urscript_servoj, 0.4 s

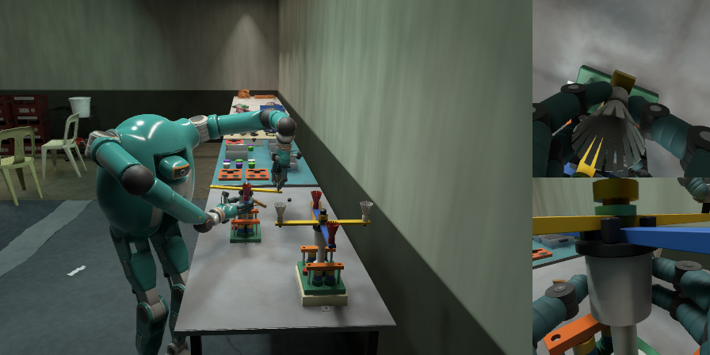R joints 92 37 -113 98 69 45 98, 395 136 945, -3 100 6, 100 3 -3, 42, tips 0 -31 145, 12 29 147, -12 27 146. L joints 99 62 -73 87 -76 99 16, 496 224 1013, -14 2 -99, 84 -53 -13, 7, tips 0 11 145, 12 -15 146, -12 -10 146. Torso joints 465. Base. Camera 1394 -1024 1506, -58 76 -29, 79 61 1
servoj([1.6133, 0.6445, -1.9695, 1.7022, 1.2040, 0.7778, 1.7181]) # right
rq_move(170) # right
set_thumb([0.000, -0.031, 0.145]) # right
set_index([0.012, 0.029, 0.147]) # right
set_middle([-0.012, 0.027, 0.146]) # right
servoj([1.7321, 1.0806, -1.2768, 1.5268, -1.3253, 1.7232, 0.2771]) # left
rq_move(242) # left
set_thumb([0.000, 0.011, 0.145]) # left
set_index([0.012, -0.015, 0.146]) # left
set_middle([-0.012, -0.010, 0.146]) # left
set_torso([0.465])
set_base([0.000, 0.000, 0.0000])

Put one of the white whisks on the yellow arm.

servoj([1.6136, 0.6466, -1.9692, 1.7041, 1.2008, 0.7788, 1.7119]) # right
rq_move(200) # right
set_thumb([0.000, -0.018, 0.142]) # right
set_index([0.012, 0.017, 0.144]) # right
set_middle([-0.012, 0.018, 0.145]) # right
servoj([1.6961, 1.0712, -1.2788, 1.5032, -1.3176, 1.7026, 0.2506]) # left
rq_move(255) # left
set_thumb([0.000, -0.001, 0.139]) # left
set_index([0.012, -0.003, 0.142]) # left
set_middle([-0.012, -0.001, 0.143]) # left
